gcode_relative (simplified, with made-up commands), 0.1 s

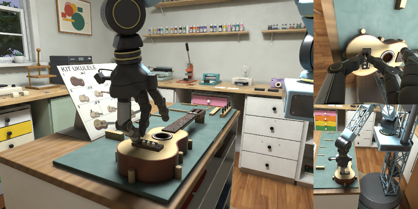R 489 458 118, 0 -21 -98, 1 -98 21, 4, tips 0 -16 176, 30 100 174, 0 11 179, -30 98 175. Base. Camera 197 908 307, 46 -86 -22, -88 -47 1

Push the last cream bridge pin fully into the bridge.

G91 G1 X0.1 Y-0.7 Z-1.8 A0.1 B1.1 C-0.5 S0.0
M100 (index) 0.0 1.5 -0.7
M100 (ring) 0.0 1.1 -1.0
